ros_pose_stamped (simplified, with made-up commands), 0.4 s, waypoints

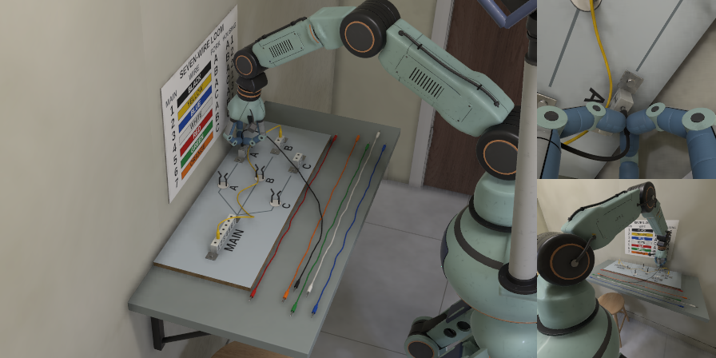R 625 -153 53, 13 0 -99, 99 1 13, 3, tips 0 -10 131, 6 5 131, -7 8 133. Base. Camera -9 1444 1254, 26 -75 -61, -94 -34 2
pose: {position: {x: 0.6252, y: -0.1533, z: 0.0532}, orientation: {x: 0.703, y: 0.708, z: 0.044, w: 0.045}}
gripper: {position: 0.0029}
thumb: {thumb_x: 0.0000, thumb_y: -0.0096, thumb_z: 0.1306}
index: {index_x: 0.0065, index_y: 0.0051, index_z: 0.1309}
middle: {middle_x: -0.0074, middle_y: 0.0075, middle_z: 0.1327}
base: {forward: 0.0000, left: 0.0000, turn_left: 0.000}

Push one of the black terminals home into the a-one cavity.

pose: {position: {x: 0.6256, y: -0.1533, z: 0.0399}, orientation: {x: 0.703, y: 0.708, z: 0.042, w: 0.041}}
gripper: {position: 0.0057}
thumb: {thumb_x: 0.0000, thumb_y: 0.0052, thumb_z: 0.1204}
index: {index_x: -0.0116, index_y: -0.0069, index_z: 0.1131}
middle: {middle_x: 0.0125, middle_y: -0.0072, middle_z: 0.1124}
